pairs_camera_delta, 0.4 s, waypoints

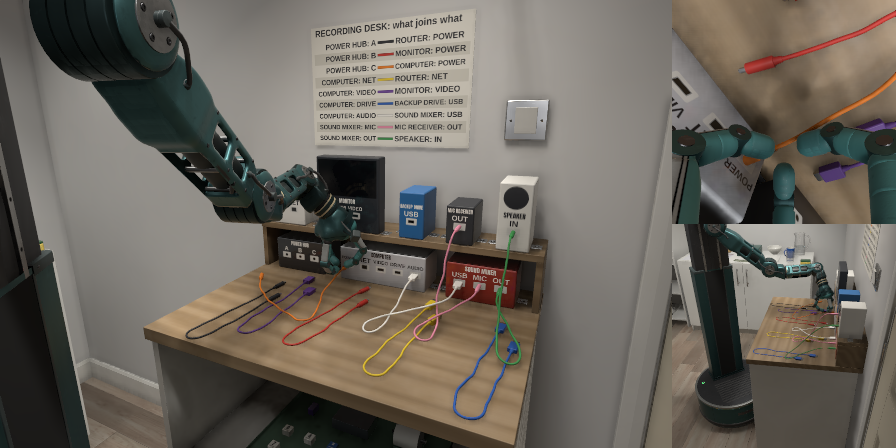R 10 109 1072, 11 91 40, -99 11 4, 21, tips 0 -18 136, 18 10 138, -16 9 137. Base. Camera 430, -2 -97 -26

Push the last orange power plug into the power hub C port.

position x=-10 y=+6 z=-47 rotation rx=-0.1 ry=+0.0 rz=+0.0 grip=-2 thumb thumb_x=+0 thumb_y=+0 thumb_z=+0 index index_x=-2 index_y=-1 index_z=-1 middle middle_x=+0 middle_y=-1 middle_z=+0 | base forward=+0 left=+0 turn_left=+0.0
